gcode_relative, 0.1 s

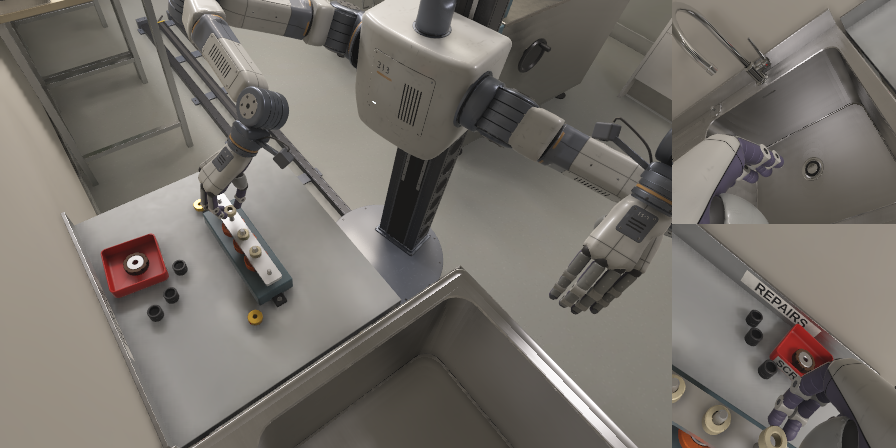R 551 -90 959, 0 0 -100, 98 -22 0, 16, tips 16 31 124, 24 64 125, 6 60 125, -10 43 56, -22 42 51. L 323 480 1110, 0 0 -100, -100 0 0, 96, tips 15 12 123, 21 -106 124, 4 -106 125, -13 -107 122, -28 -104 102. Base. Camera 833 411 1673, -46 -36 -81, -67 74 5

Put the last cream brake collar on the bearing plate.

T1 G91 G1 X0.1 Y-0.1 Z-2.3 A0.0 B0.0 C0.0 S1.1
